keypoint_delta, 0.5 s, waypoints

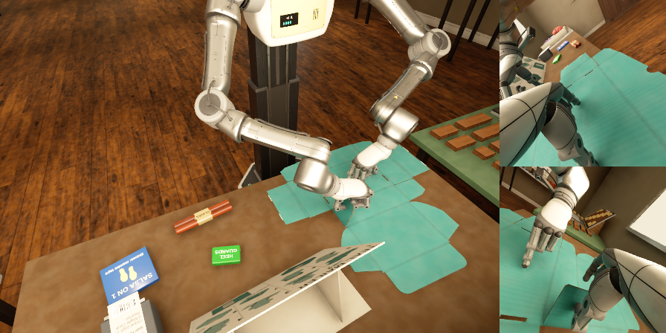R 270 739 558, 24 97 2, 97 -24 6, 29, tips 14 17 123, 17 77 124, 7 47 81, -11 43 72. L 336 782 714, 0 100 -1, 89 0 45, 76, tips 9 12 132, 16 -113 134, 6 -47 80, -11 -43 72. Base. Camera 1595, -5 70 71, 100 8 0

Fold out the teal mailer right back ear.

R546536515493498499479507498t502508498i499500500m500500500r500500499 L504513502481502493507498506t501494501i499494497m500500500 B500500500
